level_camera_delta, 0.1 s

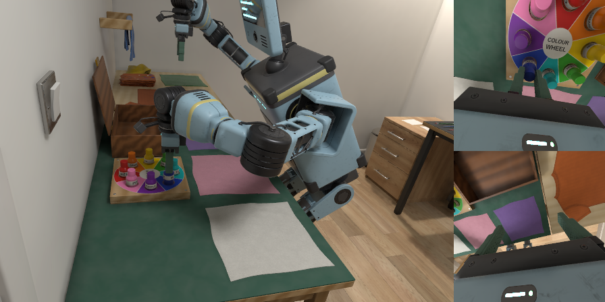R -167 230 1303, 0 100 0, -19 0 98, 110. L -123 468 802, 0 100 0, -18 0 98, 21. Base. Camera 551, 5 44 89, 99 -11 0

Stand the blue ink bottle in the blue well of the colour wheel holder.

L501505500500500500494 B500500500
